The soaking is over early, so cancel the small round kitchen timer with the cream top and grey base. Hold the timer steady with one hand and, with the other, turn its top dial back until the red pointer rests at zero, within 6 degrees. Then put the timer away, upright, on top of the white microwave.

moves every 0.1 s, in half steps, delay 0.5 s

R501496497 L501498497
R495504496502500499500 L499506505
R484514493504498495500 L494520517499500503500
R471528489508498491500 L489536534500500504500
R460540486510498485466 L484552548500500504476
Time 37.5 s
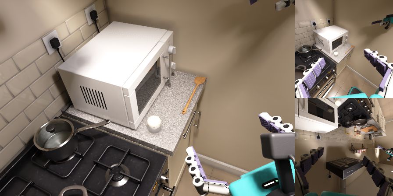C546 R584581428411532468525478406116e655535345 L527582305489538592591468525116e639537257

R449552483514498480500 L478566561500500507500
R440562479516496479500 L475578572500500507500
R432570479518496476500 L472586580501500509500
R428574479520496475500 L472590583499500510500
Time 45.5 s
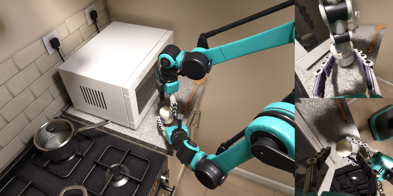C546 R507683417498600501541502409082e592573370 L508698414477534591597500524061e560598317

R501496497502500499460
R501496497502500499460
R501496497500500500460
R501496497500500500460
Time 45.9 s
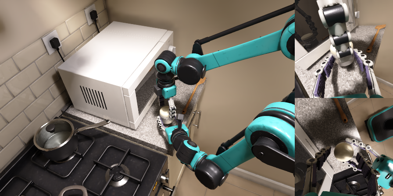C546 R507687417500600500541500409082e590577371 L508698414477534591597500524061e560598317

R501496497500500500460
R501496497500500500490
R501496497500500500490
R501496497500500500490
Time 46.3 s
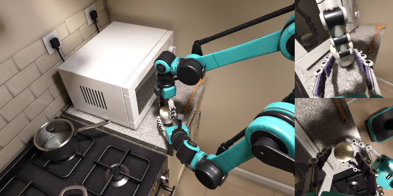C546 R507687417500600500541500409061e590578371 L508698414477534591597500524061e560598317

hold
hold
hold
hold
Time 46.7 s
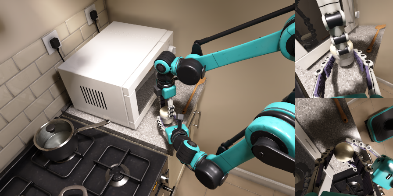C546 R507687417500600500541500409061e590578371 L508698414477534591597500524061e560598317

R502496496500480500500
R502496496500456500500
R501496497500424500500
R501496497500402500500
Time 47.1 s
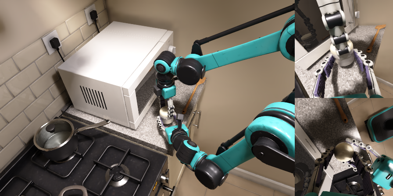C546 R507687417500600500541500409061e590578371 L508698414477534591597500524061e560598317

R501496497500386500500
R502496499500382500500
R502496499499380498500
R501496497501380497500
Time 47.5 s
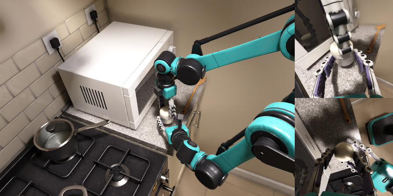C546 R507687417500600501561500420061e590577371 L508698414477534591597500524061e560598317

R501496497502380499500
R501496497502380499500
R501496497502384499500 L502496496501500502500
R501496497501392497500
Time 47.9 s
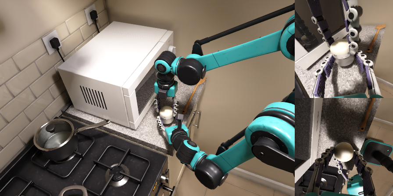C546 R507687417500600500598500478061e590577371 L508698414477535591597500524061e560598317

R501496497501418497500
R501496497501446497500
R501496497502472499500
hold
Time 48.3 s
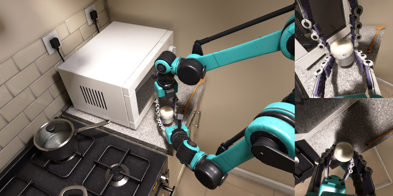C546 R507687417499600500588500548061e590577371 L508698414477534591597500524061e559598317

hold
hold
hold
R499496498500500500521
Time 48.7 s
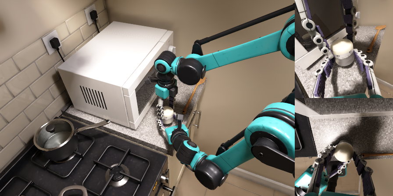C546 R507687417500600500563500578061e590577371 L508698414477534591597499525061e559599317

hold
L501494497
hold
R502484496
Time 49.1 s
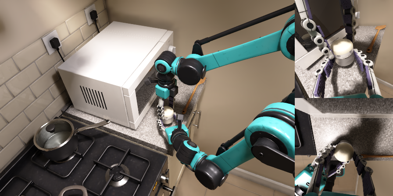C546 R507687417500600500561500579061e590577371 L508698414477534591597499524061e559599317

R502464496
R505440497501502502500 L501486497
R509418499504504507500 L502468496
R525402504508506514500 L502444496498500501500
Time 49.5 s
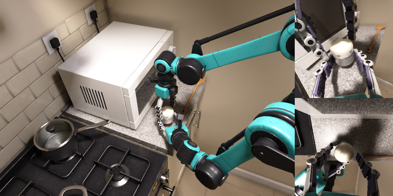C546 R507687417500600500561500579082e590578371 L508698414477534591597500524061e560598317

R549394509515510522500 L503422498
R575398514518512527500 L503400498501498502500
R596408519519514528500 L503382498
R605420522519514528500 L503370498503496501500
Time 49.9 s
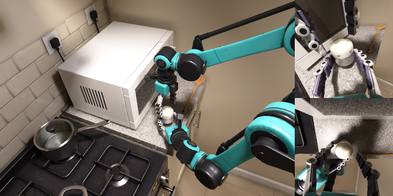C546 R507679417499600501562500579082e593572370 L508696414477534591597500524061e560597316

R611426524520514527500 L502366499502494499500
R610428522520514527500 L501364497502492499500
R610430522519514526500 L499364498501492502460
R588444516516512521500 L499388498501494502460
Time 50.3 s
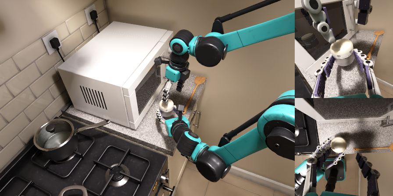C546 R518662420485598510567503574082e609554364 L508681414476535591597501525061e564583313

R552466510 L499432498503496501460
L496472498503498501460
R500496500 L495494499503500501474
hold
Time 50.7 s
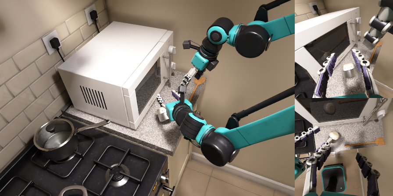C546 R537650424470592523572506569082e630541355 L508658414473535590596501529051e572566305

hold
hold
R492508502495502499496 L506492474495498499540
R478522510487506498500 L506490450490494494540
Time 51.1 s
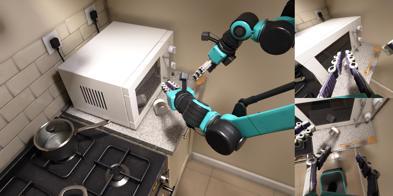C546 R544646426466590528574507567082e636539351 L508650414472535589595501530005e576561302

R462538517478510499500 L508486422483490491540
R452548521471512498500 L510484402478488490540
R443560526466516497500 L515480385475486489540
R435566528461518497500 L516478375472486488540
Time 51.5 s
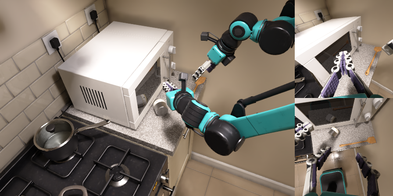C546 R543646426466590528574507567082e636539351 L508649414472535589595501530000e576561302

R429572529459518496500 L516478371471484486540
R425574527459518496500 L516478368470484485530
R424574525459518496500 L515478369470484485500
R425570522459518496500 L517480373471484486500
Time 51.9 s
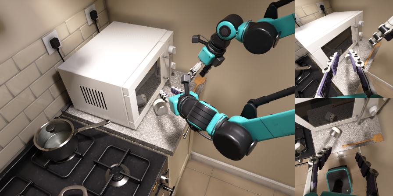C546 R535655430469594515579516559078e625545361 L510647398468547582593499536049e582551292

R434562517464516498500 L515482385475486489500
R441552513469514499500 L513482402478488490500
R453540506477510500500 L511486422482490492500
R464528502481508499500 L507488440487492494500
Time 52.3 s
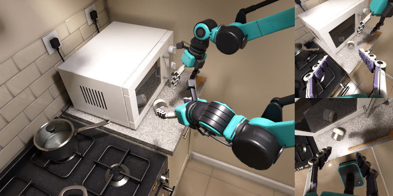C546 R522668435472596495585527544078e610560376 L512644376466563570589499545092e593542278

R479516500 L504492463
hold
hold
L502496496498500501500
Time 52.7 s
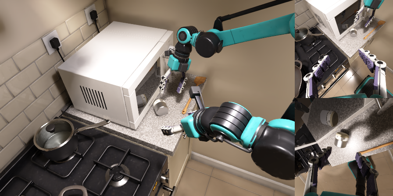C546 R510679438473593477589533530078e600578387 L515641357466575557585500552092e602537268

hold
hold
hold
R496512493
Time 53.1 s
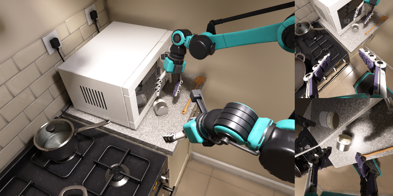C546 R509681439473593474590534527078e598584389 L515641354466576555585500553092e604536266

R490530487
R483550482 L501498497
R479562480
R481564479
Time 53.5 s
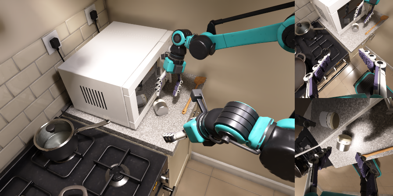C546 R509681439473593474590534527078e598583389 L515641354465577554585500553092e605536266

R482558480
R487546485
R490532487
R495518491
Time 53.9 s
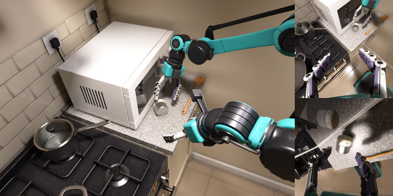C546 R506689436473593474590534527078e596588389 L515641354465577554585500553092e604536266

R499506494
hold
R501496497500500500460
R501496497500500500460
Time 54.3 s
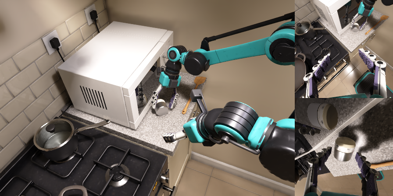C546 R503698434473593474590534527078e593594389 L515641354465577554585500553092e604536266

R502496499500500500460
R502496499500500500460
R502496499500500500490
R501496497500500500490
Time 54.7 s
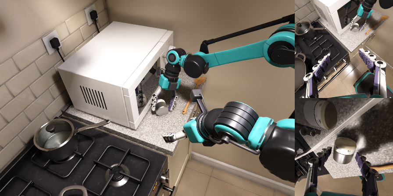C546 R503700433473593474590534527075e592595389 L515641354465577554585500553092e604536266

R501496497500500500490
hold
hold
hold
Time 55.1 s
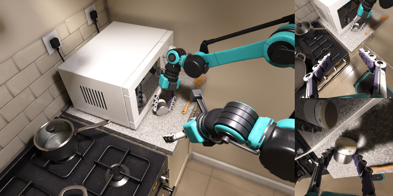C546 R503700434473593474590534527061e592595389 L515641354465577554585500553092e604536266

hold
R511482498
R521468500
R531454501509500504500
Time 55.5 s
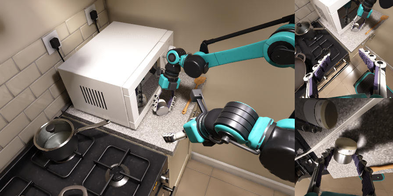C546 R503700433473593474590534527061e592595389 L515641354465577554585500553092e604536266

R535444501518498508500
R536432498529498511500
R534422494536496514500
R525416490538496515500
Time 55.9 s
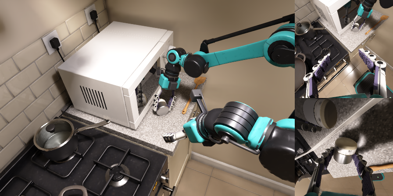C546 R504698434473593474590534527061e593593389 L515641354466577554585500553092e604536266

R517412486541496515500
R510408485541496515500
R504408484542496517500
R503408485542496517500
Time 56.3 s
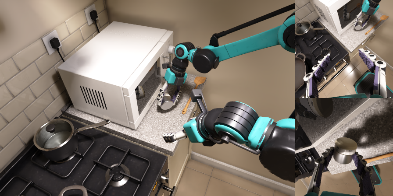C546 R510688434467594487587535533061e599577384 L515641354465577554585500553092e604536266

R503408485542496517500
R502408483542496517500
R502410483542496517500
R502410483542496517500
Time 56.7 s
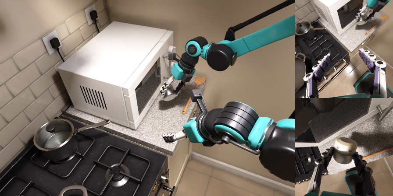C546 R512671432457590512583534545061e607560373 L515641354465577554585500553092e604536266

R501410486542496517500
R495410487542496517500
R490412490543496519500
R481414495543496519500
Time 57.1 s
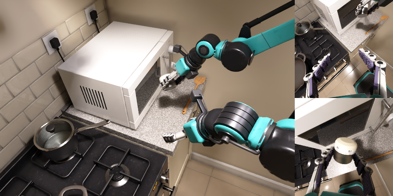C546 R512657430449581530579530554061e616550363 L515641354465577554585500553092e604537266

R471418503543496519500
R459426510542496517500
R447438517542496517500
R435454524542496517500
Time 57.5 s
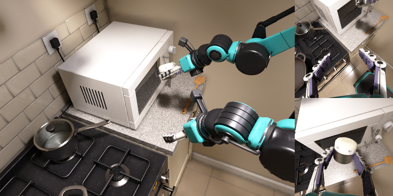C546 R511641428440563549574521564061e622544355 L515641354465577554585500553092e604537266

R428470528542496517500
R422484533541496515500
R417494536537496516500
R409502543525496511500
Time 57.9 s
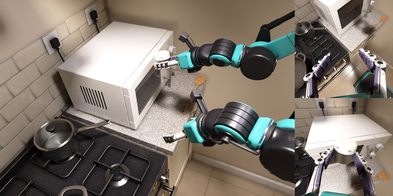C546 R503629430433542561571512570061e622544353 L515641354465577554585500553092e604537266

R406508545
R417520541
R436532532
R461538520
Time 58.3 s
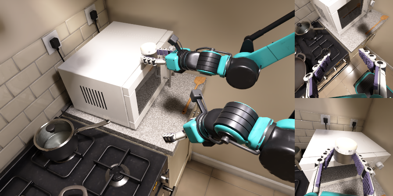C546 R491627435429523567569502572061e610552358 L515641354465577554585500553092e604537266

R481536511
R495522503
hold
R502500499
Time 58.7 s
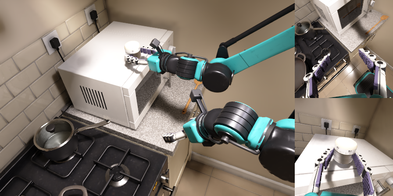C546 R475630443428518567568500573061e599562363 L515641354465577554585500553092e604536266

hold
R502496499
hold
R503498498
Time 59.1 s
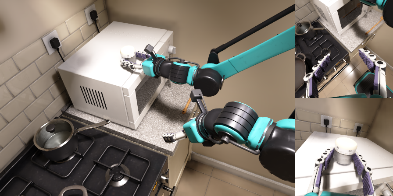C546 R472636444428517567568500573061e595567365 L515641354466577554585500553092e605536266

R503502498
R503506498
R502508499
R501510497
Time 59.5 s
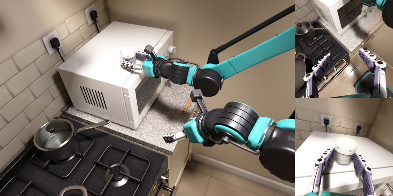C546 R472636444428518567568500573061e595567365 L515641354466577554585500553092e604536266

R501510497
R502496499500500500531
hold
hold
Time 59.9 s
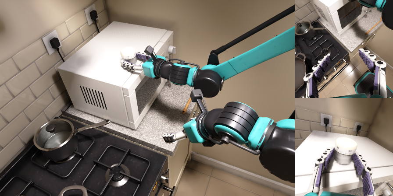C546 R473637444428518567568500573061e594568365 L515641354466577554585500553092e604536266

hold
hold
R502494496
R502496496
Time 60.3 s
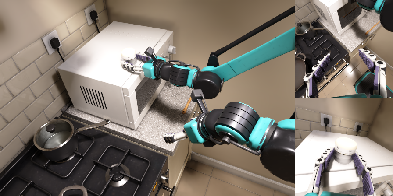C546 R473638445428517567568500573070e594569365 L515641354465577554585500553092e604537266

R514494485
R529490474499500498500
R541484463493500492500
R545480458487500485500
